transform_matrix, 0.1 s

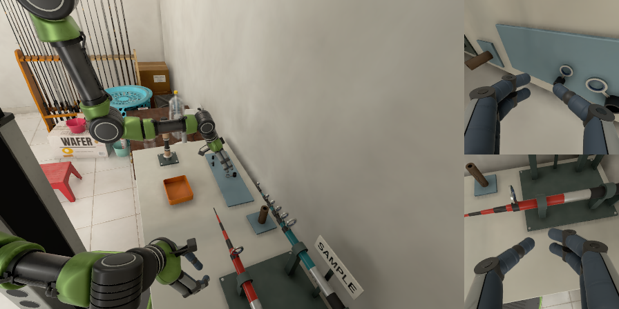R 483 -180 176, 61 16 -78, 29 -96 3, 19, tips 0 -18 145, 12 18 147, -12 18 147. L 551 338 74, 53 -38 -76, -14 84 -52, 31, tips 0 24 145, 12 -24 147, -12 -23 147. Base. Camera 512 -446 747, 5 79 -61, 100 0 9
right matrix: 0.741 0.286 0.608 0.483 0.238 -0.958 0.159 -0.180 0.628 0.027 -0.778 0.176; gripper: 0.019; thumb: 0.000 -0.018 0.145; index: 0.012 0.018 0.147; middle: -0.012 0.018 0.147
left matrix: -0.835 -0.138 0.533 0.551 -0.381 0.844 -0.378 0.338 -0.397 -0.519 -0.757 0.074; gripper: 0.031; thumb: 0.000 0.024 0.145; index: 0.012 -0.024 0.147; middle: -0.012 -0.023 0.147
base: 0.000 0.000 0.000

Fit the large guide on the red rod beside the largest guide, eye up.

right matrix: 0.741 0.285 0.608 0.483 0.238 -0.958 0.160 -0.181 0.628 0.026 -0.778 0.176; gripper: 0.018; index: 0.012 0.017 0.147; middle: -0.012 0.018 0.146
left matrix: -0.861 -0.101 0.499 0.553 -0.250 0.938 -0.241 0.401 -0.444 -0.332 -0.832 0.070; thumb: 0.000 0.025 0.145
